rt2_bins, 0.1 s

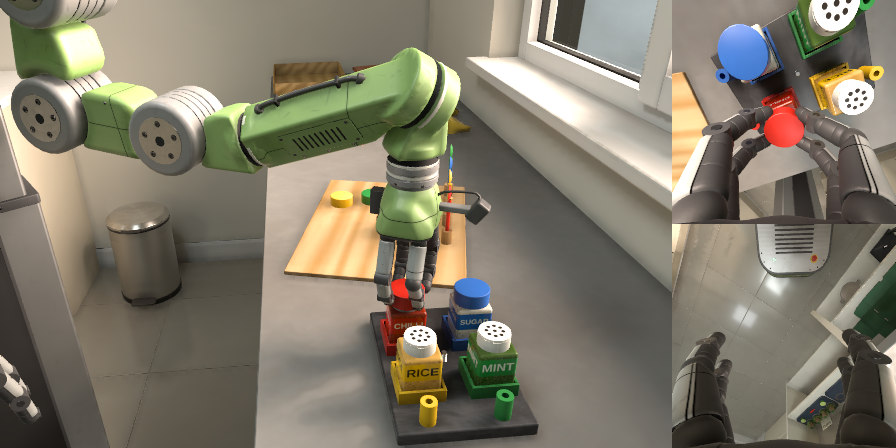R 383 -68 137, 0 0 -100, 0 100 0, 126, tips 18 -74 147, 18 74 147, -18 74 147, -18 -74 147. L 456 435 103, 0 0 -100, 48 -88 0, 23, tips 19 19 146, 18 -20 146, -18 -22 146, -18 21 146. Base. Camera 869 -15 508, -69 56 -46, 64 77 -2

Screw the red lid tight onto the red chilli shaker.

0 128 128 128 128 128 128 0 128 128 128 128 128 128 128 128 128 128 128 128 127 128 127 128 128 128 239 128 127 128 128 130 127 128 130 127 128 127 127 128 128 128
